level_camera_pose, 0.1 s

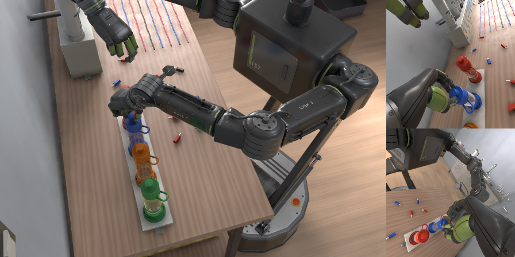R -191 756 802, 0 100 0, 80 0 -60, 33, tips 15 23 124, 23 71 125, 7 71 125, -10 40 66, -21 39 60. L -178 918 709, 1 100 0, 80 -1 -60, 17, tips 15 -31 124, 24 -63 125, 5 -61 125, -10 -43 56, -22 -42 51. Base. Camera 1120, 0 81 58, 100 0 0
R452689451500600500580500440033t500500500i500500500m500500500r500500500l500500500 L455729427501600500580499440017t500500500i500500500m500500500r500500500l500500500 B500500500

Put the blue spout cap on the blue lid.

R452689451500600500580500440032m500501500 L455730427501600500580499440018t500502500i500498500m500498500r500501500l501501501
